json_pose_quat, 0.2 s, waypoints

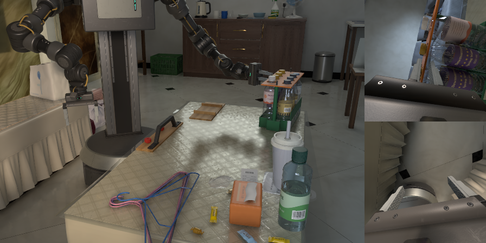R 475 -231 100, 0 0 -100, 0 -100 0, 110. L 432 685 214, 93 37 0, 0 0 -100, 20. Base. Camera 1910 -208 584, -90 27 -34, 29 96 -1
{"right": {"position": [0.475, -0.231, 0.100], "rotation": [0.001, -1.000, 0.000, 0.000], "gripper": 0.110}, "left": {"position": [0.432, 0.685, 0.214], "rotation": [0.586, -0.583, 0.398, -0.398], "gripper": 0.020}, "base": [0.000, 0.000, 0.000]}

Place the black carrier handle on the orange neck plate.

{"left": {"position": [0.427, 0.682, 0.214], "rotation": [0.591, -0.578, 0.397, -0.399]}, "base": [0.000, 0.000, 0.001]}
